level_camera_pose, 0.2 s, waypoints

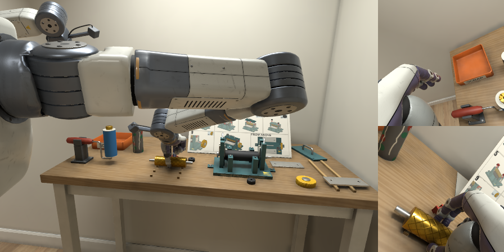R -64 311 750, 2 98 21, 14 -21 97, 32, tips 15 22 124, 24 69 126, 6 70 125, -10 40 66, -21 39 59. L -376 59 760, 0 100 0, 16 0 -99, 96, tips 15 12 123, 21 -106 124, 4 -106 125, -13 -107 122, -28 -104 102. Base. Camera 335, 0 24 97, 100 -1 0
R484578437502598521514479597032t500500500i500500500m500500500r500500500l500500500 L406515440500600500516500401096t500500500i500500500m500500500r500500500l500500500 B500500500

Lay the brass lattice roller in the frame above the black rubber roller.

R484578437502598521514479597015t504537486i497479494m499483493r500500498l501500498
